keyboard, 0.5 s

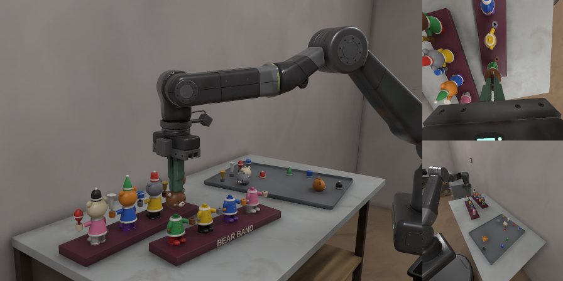R -74 293 880, 0 100 0, 72 0 -69, 5. Base. Camera 458, 0 21 98, 100 -2 0

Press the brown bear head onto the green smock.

> f8 s1 x5
